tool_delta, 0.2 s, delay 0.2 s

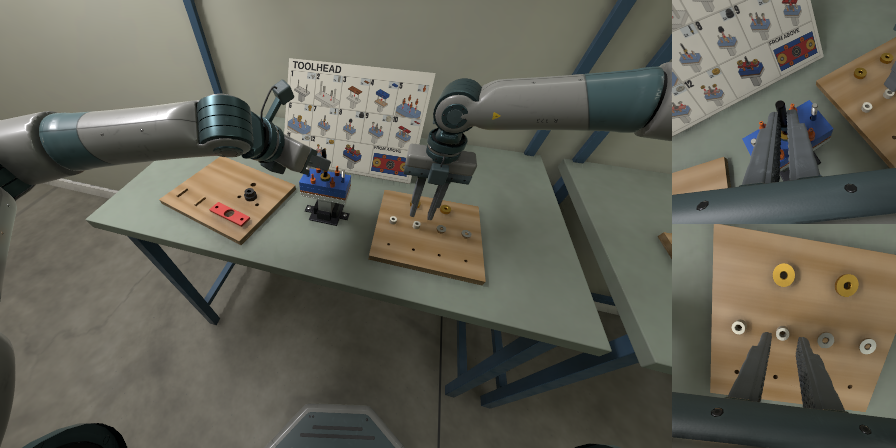R 208 474 447, 0 100 0, 96 0 -26, 30. L -32 375 506, 49 66 57, 76 -1 -65, 9. Base. Head 2 49. Camera 1399, 0 76 65, 100 0 0

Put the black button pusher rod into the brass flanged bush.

R500500500 L485500513500500500491
